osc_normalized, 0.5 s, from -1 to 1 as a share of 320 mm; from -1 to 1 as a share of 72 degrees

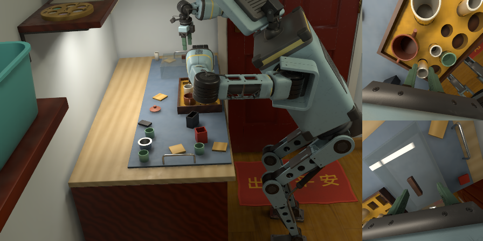R 585 -376 155, 0 -1 -100, -18 -98 1, 72. L 446 76 82, 0 0 -100, -87 -49 0, 27. Base. Camera 204 1681 931, 18 -84 -52, -98 -17 -7

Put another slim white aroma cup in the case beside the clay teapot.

[0.000, 0.000, 0.000, 0.000, 0.000, 0.000, -0.30, 0.000, 0.001, -0.039, 0.000, 0.000, 0.000, 1.00, 0.000, 0.000, 0.000]
